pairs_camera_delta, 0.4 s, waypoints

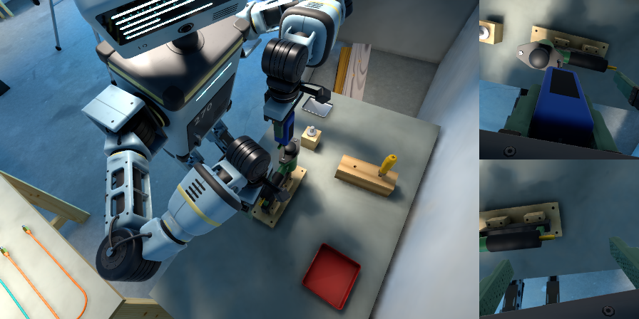R 52 101 682, 17 51 85, -47 80 -38, 110. L 117 -87 656, 15 50 85, -55 76 -35, 42. Base. Camera 1673, -15 -51 -85

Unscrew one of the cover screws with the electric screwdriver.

R: position x=+0 y=+0 z=+0 | L: position x=+0 y=+2 z=+5 grip=-10
